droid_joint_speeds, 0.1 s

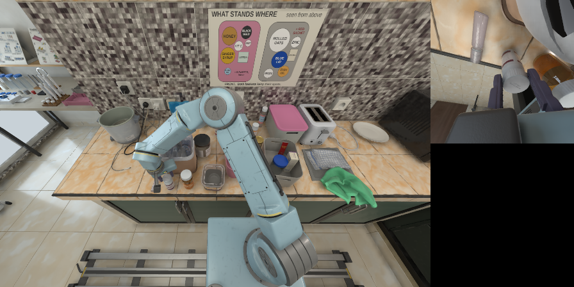R joints -26 48 47 104 -61 58 51, 335 430 952, 0 0 -100, 49 -87 0, 39. Torso joints 573. Base. Head 0 49. Camera 18 185 1558, 66 0 -75, 0 -100 0

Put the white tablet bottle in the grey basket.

[0.04, -0.12, 0.07, -0.02, 0.10, 0.13, -0.13, 0.59, 0.001, 0.000, 0.000, 0.00, 0.00, 0.00]
